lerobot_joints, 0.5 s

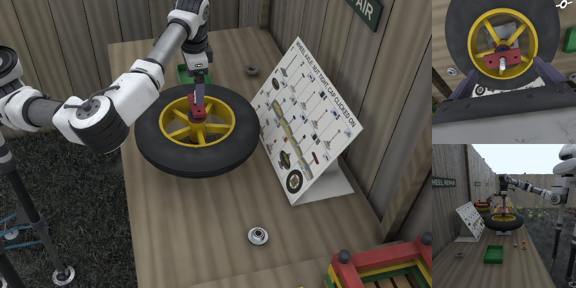R joints 51 105 -76 103 -72 100 -127, 710 28 1069, 0 1 -100, -5 100 1, 110. Torso joints 640. Base. Camera 578 -919 1823, 14 69 -71, 98 -19 1
{"j1.pos": 51.0, "j2.pos": 104.8, "j3.pos": -75.9, "j4.pos": 103.5, "j5.pos": -71.8, "j6.pos": 99.5, "j7.pos": -126.8, "grip.pos": 100, "t1.pos": 639.9, "forward.pos": 0.0, "left.pos": 0.0, "turn_left.pos": 0.0}

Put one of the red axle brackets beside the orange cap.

{"j1.pos": 51.8, "j2.pos": 100.6, "j3.pos": -80.9, "j4.pos": 106.6, "j5.pos": -77.1, "j6.pos": 95.3, "j7.pos": -126.3, "grip.pos": 100, "t1.pos": 640.0, "forward.pos": -0.1, "left.pos": 0.1, "turn_left.pos": 0.0}
